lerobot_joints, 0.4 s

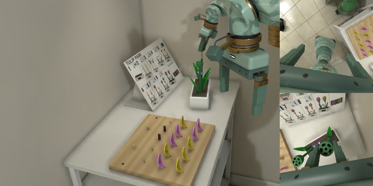R joints 86 136 -90 99 -113 77 -5, 83 -731 279, 19 -26 -95, -80 -61 0, 33. L joints 130 17 -107 83 162 -110 97, 445 64 471, 0 0 -100, 0 -100 0, 110. Torso joints 449. Base. Camera 826 552 817, -25 -85 -47, -94 33 -10
{"right_j1.pos": 85.6, "right_j2.pos": 136.4, "right_j3.pos": -90.5, "right_j4.pos": 98.8, "right_j5.pos": -112.8, "right_j6.pos": 77.4, "right_j7.pos": -5.5, "right_grip.pos": 30, "left_j1.pos": 130.5, "left_j2.pos": 16.8, "left_j3.pos": -106.9, "left_j4.pos": 83.3, "left_j5.pos": 161.6, "left_j6.pos": -110.1, "left_j7.pos": 96.9, "left_grip.pos": 100, "t1.pos": 448.8, "forward.pos": 0.0, "left.pos": 0.0, "turn_left.pos": 0.0}

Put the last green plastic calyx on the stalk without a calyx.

{"right_j1.pos": 85.9, "right_j2.pos": 135.8, "right_j3.pos": -91.4, "right_j4.pos": 97.8, "right_j5.pos": -112.4, "right_j6.pos": 76.9, "right_j7.pos": -5.8, "right_grip.pos": 27, "left_j1.pos": 130.5, "left_j2.pos": 16.8, "left_j3.pos": -106.9, "left_j4.pos": 83.3, "left_j5.pos": 161.6, "left_j6.pos": -110.1, "left_j7.pos": 96.9, "left_grip.pos": 100, "t1.pos": 448.8, "forward.pos": 0.0, "left.pos": 0.0, "turn_left.pos": 0.0}
